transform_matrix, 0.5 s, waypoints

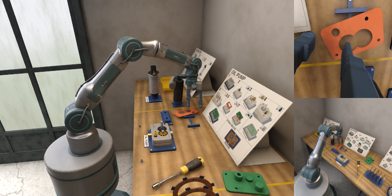R 650 102 44, -8 -9 -99, -88 47 3, 53. Base. Camera 236 -830 569, 15 90 -42, 98 -20 -7
matrix: -0.468 -0.880 -0.079 0.650 -0.876 0.474 -0.089 0.102 0.116 0.028 -0.993 0.044; gripper: 0.053
base: 0.000 0.000 0.000

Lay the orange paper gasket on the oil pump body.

matrix: -0.470 -0.880 -0.076 0.649 -0.876 0.475 -0.088 0.100 0.113 0.026 -0.993 0.044
